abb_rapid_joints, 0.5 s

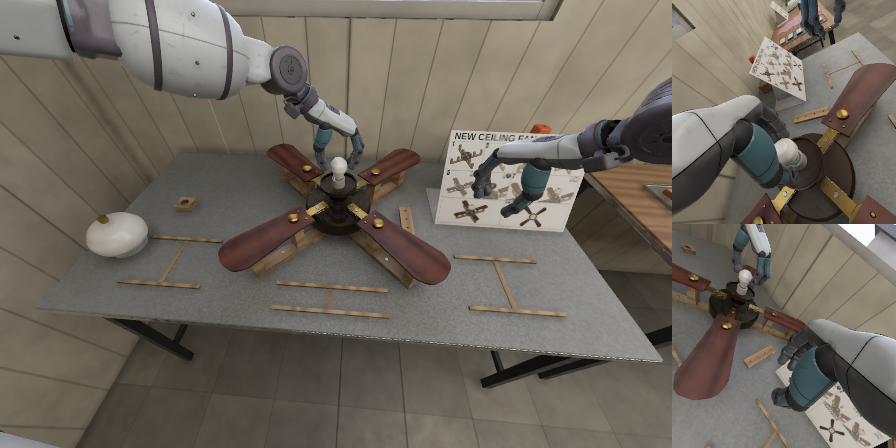R joints 147 71 -120 123 81 -48 25, 646 -261 275, 1 0 -100, 85 52 1, 43, tips 21 26 153, 34 90 154, 9 90 155. L joints 142 40 -126 96 126 -36 -30, 774 101 239, -1 1 -100, -43 90 1, 54, tips 22 -21 154, 34 -95 155, 9 -95 154. Torso joints 430. Base. Camera 216 13 621, 66 11 -75, 16 -99 0
T_ROB_R: MoveAbsJ [146.9,70.6,-120.0,123.5,81.1,-47.9,25.0], vmax, fine, tool0;
T_ROB_R: g_MoveTo 43.3;
T_ROB_R: Set_thumb [21.2,26.0,153.1];
T_ROB_R: Set_index [33.6,89.6,154.4];
T_ROB_R: Set_middle [9.1,89.8,154.8];
T_ROB_L: MoveAbsJ [141.8,39.6,-125.8,95.5,126.0,-35.7,-29.6], vmax, fine, tool0;
T_ROB_L: g_MoveTo 53.7;
T_ROB_L: Set_thumb [21.8,-21.2,153.5];
T_ROB_L: Set_index [33.6,-95.3,154.6];
T_ROB_L: Set_middle [8.8,-95.2,154.4];
Set_torso [429.6];
Set_base [0.0,0.0,0.0];

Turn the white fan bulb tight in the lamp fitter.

T_ROB_R: MoveAbsJ [147.0,70.4,-119.9,123.5,81.0,-48.0,25.2], vmax, fine, tool0;
T_ROB_R: g_MoveTo 43.4;
T_ROB_R: Set_thumb [21.2,25.4,153.4];
T_ROB_R: Set_index [33.6,89.9,154.4];
T_ROB_R: Set_middle [9.3,90.1,154.9];
T_ROB_L: MoveAbsJ [157.0,29.6,-147.3,104.2,103.6,-17.0,23.3], vmax, fine, tool0;
T_ROB_L: g_MoveTo 53.8;
T_ROB_L: Set_index [34.1,-95.4,155.1];
T_ROB_L: Set_middle [8.8,-95.7,154.6];
Set_torso [428.5];
Set_base [-0.1,0.0,0.0];
